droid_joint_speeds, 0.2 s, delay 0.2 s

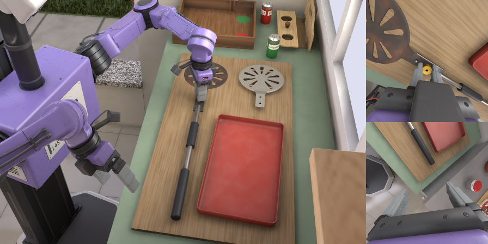R joints 153 56 66 127 86 95 -45, 408 -159 185, 41 11 -90, 90 -16 40, 94. L joints 121 83 72 120 57 124 -147, 407 353 42, 0 0 -100, 63 -78 0, 24. Torso joints 599. Camera 793 -631 969, -30 64 -71, 91 41 -1

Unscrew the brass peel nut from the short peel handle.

[0.00, 0.00, 0.00, 0.00, 0.00, 0.00, 0.00, 0.00, -0.03, 0.00, 0.03, 0.00, -0.01, 0.00, 2.01, 1.00, 0.000]
